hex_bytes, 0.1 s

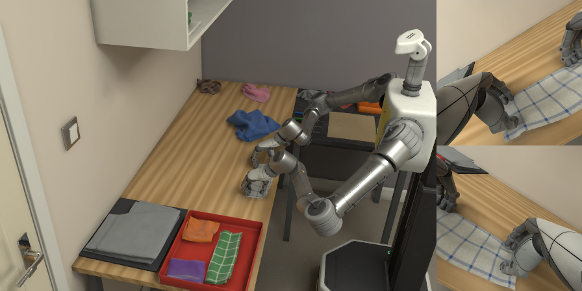R 209 1176 1715, -6 99 -11, -97 -3 24, 35, tips 14 25 134, 25 76 135, 7 76 135, -11 77 131. L 163 1177 1530, 1 99 13, 97 2 -25, 35, tips 14 -25 134, 25 -77 135, 6 -76 135, -11 -77 131. Base. Camera 1195, 0 53 85, 100 0 0

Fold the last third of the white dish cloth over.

810791803800800800A848008008008008008008008008008008008007F286A7FD800800800A2D800800800800800800800800800800800800800800800
